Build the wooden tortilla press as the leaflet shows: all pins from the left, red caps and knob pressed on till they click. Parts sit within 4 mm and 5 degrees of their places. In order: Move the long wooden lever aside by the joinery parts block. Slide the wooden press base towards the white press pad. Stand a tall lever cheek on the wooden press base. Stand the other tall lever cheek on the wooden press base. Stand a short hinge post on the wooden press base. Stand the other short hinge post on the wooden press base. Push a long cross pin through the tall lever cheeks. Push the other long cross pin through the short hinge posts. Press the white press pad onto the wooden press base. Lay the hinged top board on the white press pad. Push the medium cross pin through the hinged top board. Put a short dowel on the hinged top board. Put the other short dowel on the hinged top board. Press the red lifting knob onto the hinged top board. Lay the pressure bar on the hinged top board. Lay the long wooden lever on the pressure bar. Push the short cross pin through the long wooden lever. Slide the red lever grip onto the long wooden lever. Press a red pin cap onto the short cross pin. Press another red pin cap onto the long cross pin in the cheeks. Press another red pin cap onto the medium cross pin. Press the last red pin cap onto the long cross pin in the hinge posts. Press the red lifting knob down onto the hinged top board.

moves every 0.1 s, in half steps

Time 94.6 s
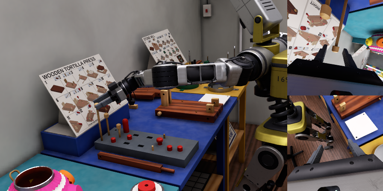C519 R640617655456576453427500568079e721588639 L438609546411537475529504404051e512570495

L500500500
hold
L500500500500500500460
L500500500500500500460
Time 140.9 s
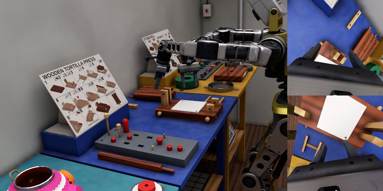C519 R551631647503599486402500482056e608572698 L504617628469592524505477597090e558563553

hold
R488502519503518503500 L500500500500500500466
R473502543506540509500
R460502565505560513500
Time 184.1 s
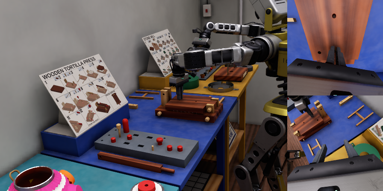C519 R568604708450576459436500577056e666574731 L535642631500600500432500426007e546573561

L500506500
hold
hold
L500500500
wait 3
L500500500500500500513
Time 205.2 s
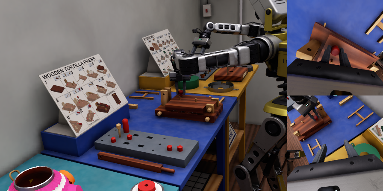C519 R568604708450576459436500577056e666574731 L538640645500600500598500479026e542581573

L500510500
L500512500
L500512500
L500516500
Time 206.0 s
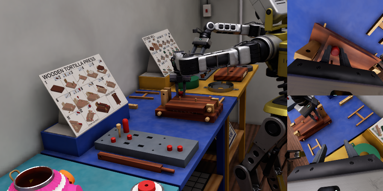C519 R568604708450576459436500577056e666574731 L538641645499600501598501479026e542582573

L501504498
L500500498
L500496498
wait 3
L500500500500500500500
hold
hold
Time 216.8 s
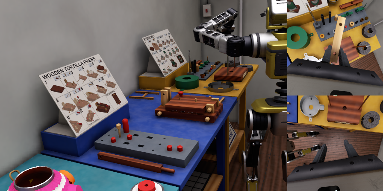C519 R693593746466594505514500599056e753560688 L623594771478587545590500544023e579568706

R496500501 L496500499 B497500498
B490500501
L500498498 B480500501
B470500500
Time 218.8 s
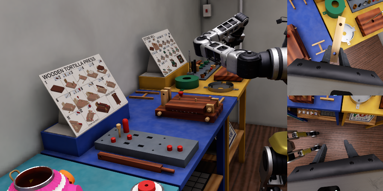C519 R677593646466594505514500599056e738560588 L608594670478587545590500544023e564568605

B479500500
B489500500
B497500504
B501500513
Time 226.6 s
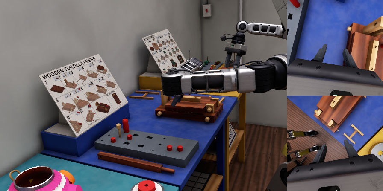C519 R603606635469594485458501591056e688567621 L523632588457587523547500588052e519582509

L413510411500500498500
L415514411497500497500
L416510413
L415510411498500499500
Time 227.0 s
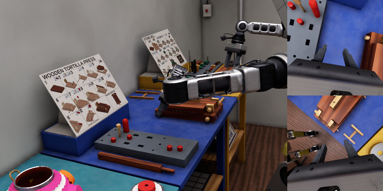C519 R603606635469594485458500591056e688566621 L507634572459588522547500588052e520581486

L415510411
L415512411500500498500
L415512411
L415510411500500498500
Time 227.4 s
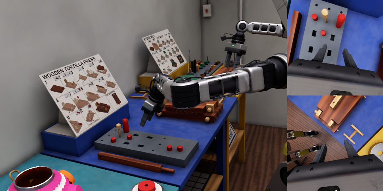C519 R603606635469594485458500591056e688566621 L486637550460589522547500588052e526578469

L415510411498500499500
L415510411498500499500
L415512411e511502477
L414516413500500498500
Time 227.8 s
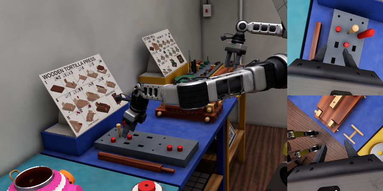C519 R603606635469594485458500591056e688566621 L468639531462590521547500588052e530577462

L420522420500500498500
L439530442
L462534468
L483522490498500500500
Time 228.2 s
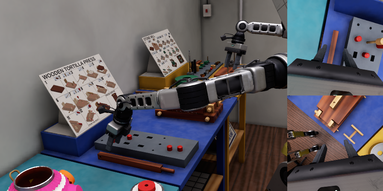C519 R603606635469594485458500591056e688566621 L454645518463590521547499588052e529577463

L495508497
hold
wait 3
L500500502
hold
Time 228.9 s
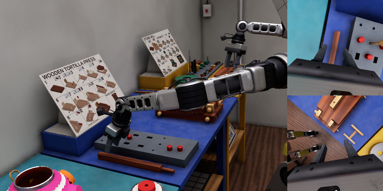C519 R603606635469594485458500591056e688566621 L454646518462591520547500588052e529578463

hold
L502500501
hold
L500500500
hold
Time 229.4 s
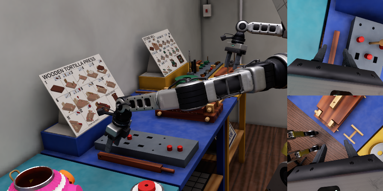C519 R603606635469594485458500591056e688566621 L454646518462591520547500588052e529578463

hold
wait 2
L496518501
L492536502
L490546502
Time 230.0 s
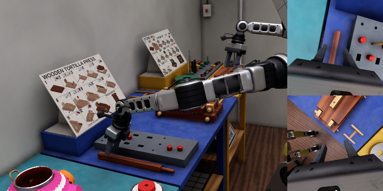C519 R603606635469594485458500591056e688566621 L453650518463591520547500588052e528578465

L490546502502498500500
L495538503
L497526503
L499514502
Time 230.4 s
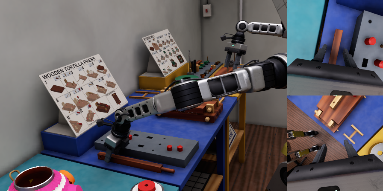C519 R603606635469594485458500591056e688566621 L452658519463590520546499589052e526579469

L498504499
hold
hold
L500500500500500500460
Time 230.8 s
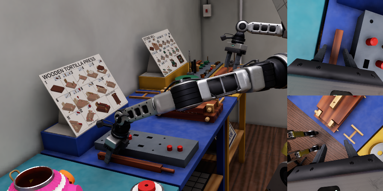C519 R603606635469594485458500591056e688566621 L451659519463590520546499589052e526579469

L500500500500500500460
L500500500500500500465
hold
hold
hold
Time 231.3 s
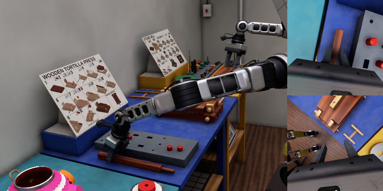C519 R603606635469594485458500591056e688566621 L451659519462590520546499589022e526579469

L500482500
L503460503
L510438514
L519426528
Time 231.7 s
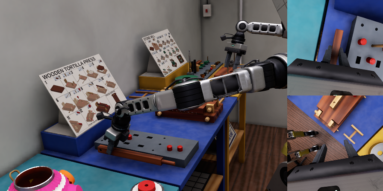C519 R603606635469594485458500591056e688566621 L453649521462590520546499589022e527578467

L532420548
L542420566
L547422575
L549428579
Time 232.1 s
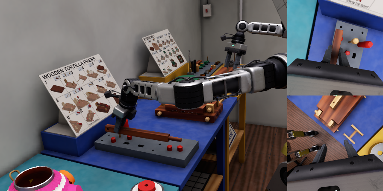C519 R603606635469594485458500591056e688566621 L462632535462590520546499589022e527577466

L552434582
L555442586
L558454591
L559468595
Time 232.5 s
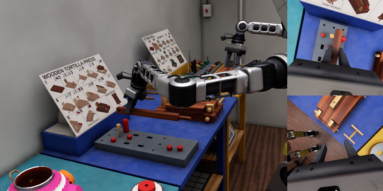C519 R603606635469594485458500591056e688566621 L474621554462590520546499589022e523578475

Re500502500 L562482598e478498571
L562490598
L562494598
L565500600
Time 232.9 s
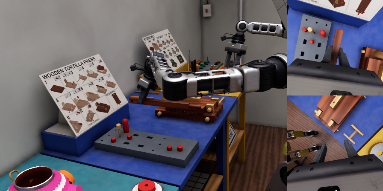C519 R603606635469594485458500591056e688566621 L487619575462590520546500589022e519578491

L565500600
L564500598
Re500502500 L564500598500502498500e506494597
L564500598e513494600
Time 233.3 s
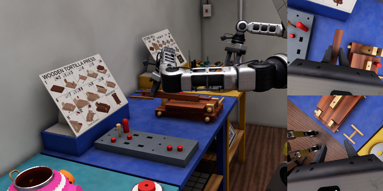C519 R603606635469594485458500591056e688566621 L499619594463591520546500589022e519578511

L565498600e524492601
L564500598500500500500
L564498598
L564500598
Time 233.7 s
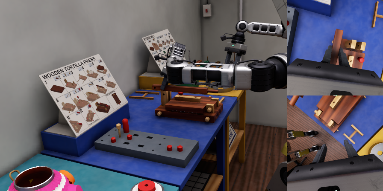C519 R603606635469594485458500591056e688566621 L515619618463591520546500589022e526577533

R500500500 L564504598
L559510593
L543522568
L526530539
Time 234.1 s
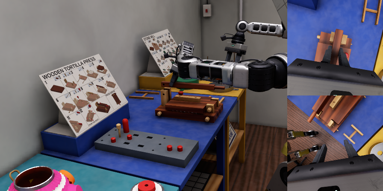C519 R603606636469594485458500591056e688566621 L526623635462591520546500589022e538578552

L510522514
hold
L500500500
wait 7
L500502498
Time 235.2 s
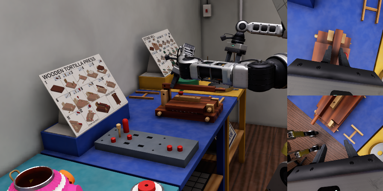C519 R603606635469594485458500591056e688566621 L527625636462590520547500588022e540580553

L499504496498498500500
L499508496
L502510500
L502510500
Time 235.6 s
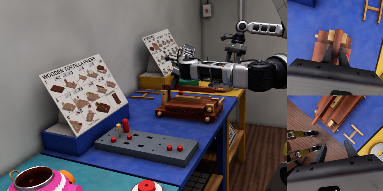C519 R603606635469594485458500591056e688566621 L527626636462590519546500589022e540580553

L500510500
L500514498
L500518498
L498512500e500500500
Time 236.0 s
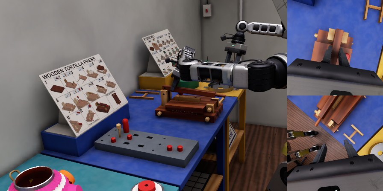C519 R603606635469594485458500591056e688566621 L527629636462590519546500589021e540582553

L500510500e500496498
L502508500
L500510500
L500510500
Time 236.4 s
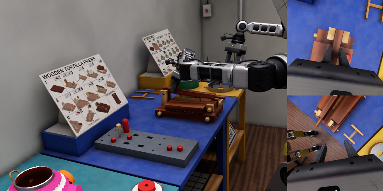C519 R603606635469594485458500591056e688566621 L526631636462590519546500589022e540582553

L502510500
L502510500
L500512500
L500514500
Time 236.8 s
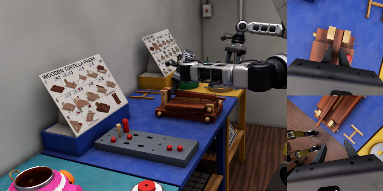C519 R603606635469594485458500591056e688566621 L527633636463591519546500589022e540583553

L500510500
hold
L500502500
hold
hold
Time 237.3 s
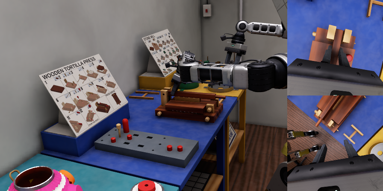C519 R603606635469594485458500591056e688566621 L527635636463591519546500589022e540583553

L500500500500500502512
hold
hold
L498500500
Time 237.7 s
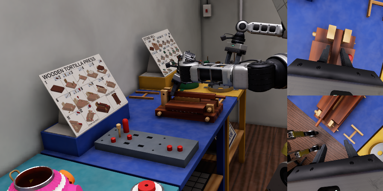C519 R603606635469594485458500591056e688566621 L527635636462590519546501589034e540584553

hold
hold
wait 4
L508472498500500500517
L508444492500504500500
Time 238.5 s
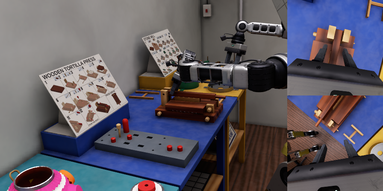C519 R603606635469594485458500591056e688566621 L528631635462590520546500589051e540583553

L494438473491516504500
L470454450476528510500
L444474429462544513500
L428490412454556515500e461476448
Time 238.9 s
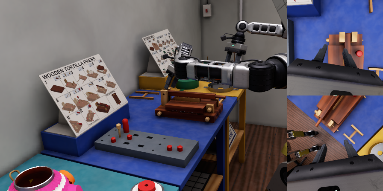C519 R603606635469594485458500591056e688566621 L519622623459590511566521572051e534577547

Re500496500 L422500403448560516500
L422500403446560515500e465486440
L422498405445558511500
L420504404444558507500
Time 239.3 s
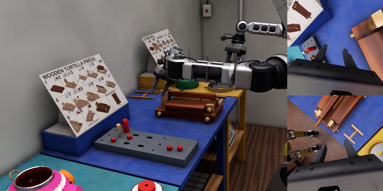C519 R603606635469594485458500591056e688566621 L502622602452587496585548523051e526574534

L421500408443558503500
L422500405441558502500
L422500405440556500500
L420500406440554498500e487490452
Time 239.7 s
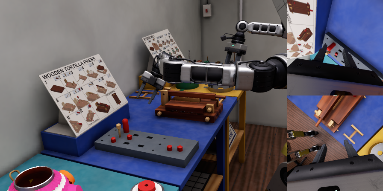C519 R603606635469594485458500591056e688566621 L485623582446582480582546465051e522573522

L420500406439554494500
L422498405440554491500
L422504405440550489500
L426510413442544489500
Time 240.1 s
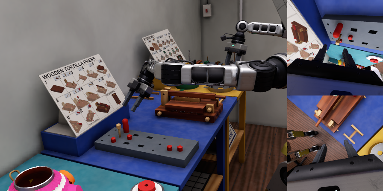C519 R603606635469594485458500591056e688566621 L470623564442575469565520427051e520572512

L442520438459532491500
L463526464478518495500
L484518483491508498500
L497506495496502499500
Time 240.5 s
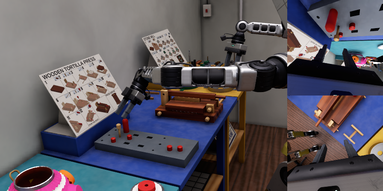C519 R603606635469594485458500591056e688566621 L461627554440571463553500415051e519574508

L500500500
hold
hold
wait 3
L496518499502500501500
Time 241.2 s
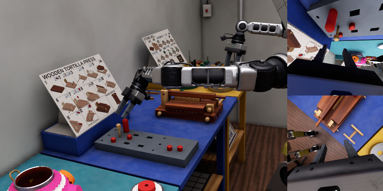C519 R603606635469594485458500591056e688566621 L461627554440571462553500415051e519574509

L491534496
L486544491
L486544491e501508506
L488536493500500502500
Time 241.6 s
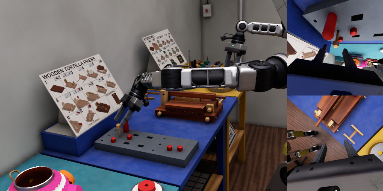C519 R603606635469594485458500591056e688566621 L459636553440571463553501415051e519577509

L493524496
L497514497
hold
hold
hold
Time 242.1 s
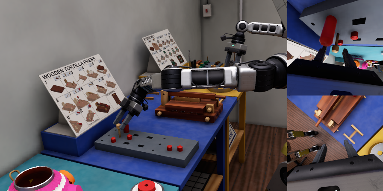C519 R603606635469594485458500591056e688566621 L458639552439570463553501415051e519578510

L500500500500500500460
L500500500500500500460
L500500500500500500460
hold
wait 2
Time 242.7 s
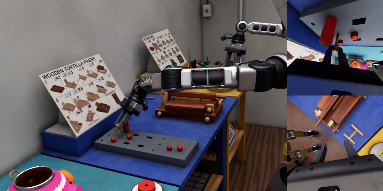C519 R603606635469594485458500591056e688566621 L458639552439570463553501415019e519578510

L500478500
L500454500
L500444500
L504448499501500498500
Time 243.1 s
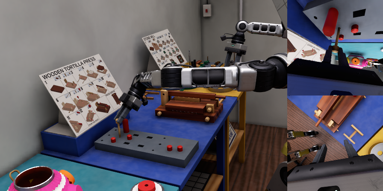C519 R603606635469594485458500591056e688566621 L458631552439570463553502415019e519575508

L526452504511498493500
L554458512523496486500
L583476520534496480500
L600494524543494473500
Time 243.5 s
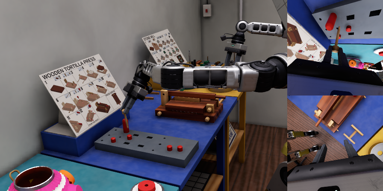C519 R603606635469594485458500591056e688566621 L466623554445578472554508416019e519573500

L604504533546492469500
L601506544546492467500e504500464
L596506558545492465500e503498477
L590504567545490465500
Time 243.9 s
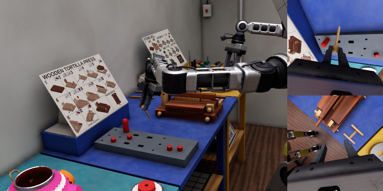C519 R603606635469594485458500591056e688566621 L490624564467595502563523426019e519574491

L580504580543490465500
L571504590543490463500
L555506596542492461500
L539508598542492461500
